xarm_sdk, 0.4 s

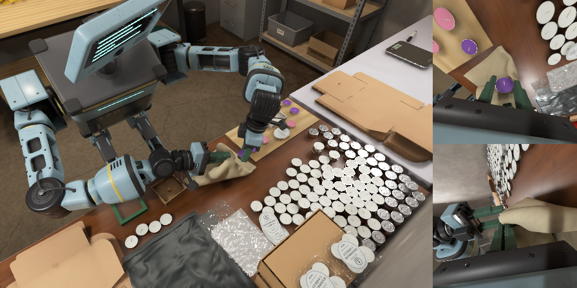R 569 176 106, 29 92 -25, -8 -24 -97, 3. L 593 236 100, -7 -21 -98, 75 -66 9, 36. Base. Camera 987 -159 789, -53 38 -76, 60 80 -2
right.set_servo_cartesian([568.8, 176.2, 106.3, -104.5, 0.0, -17.7])
right.set_gripper_position(25)
left.set_servo_cartesian([593.1, 235.5, 100.3, 175.0, 11.6, 47.8])
left.set_gripper_position(281)
base.move(0.0, 0.0, 0.0)

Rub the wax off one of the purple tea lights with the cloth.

right.set_servo_cartesian([568.7, 175.8, 106.6, -104.6, 0.0, -17.7])
right.set_gripper_position(31)
left.set_servo_cartesian([595.8, 245.1, 100.4, 175.1, 11.3, 47.9])
left.set_gripper_position(243)
